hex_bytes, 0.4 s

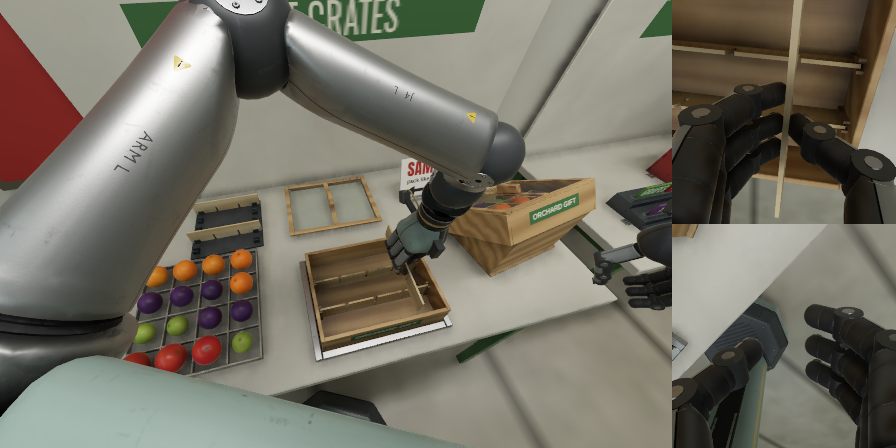R 488 405 203, 0 100 -1, 89 0 -45, 30, tips 0 -24 144, 23 23 146, 0 23 146, -23 23 146. L 147 480 297, -13 99 4, 97 12 23, 0, tips 0 10 144, 23 -6 147, 0 -6 146, -23 -6 146. Base. Camera 609, 0 77 64, 100 0 0

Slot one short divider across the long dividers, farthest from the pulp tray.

800800800800800800C348008008008008008008008008008008008007D28108A480080B7F0FFF800800800800800800800800800800800800800800800
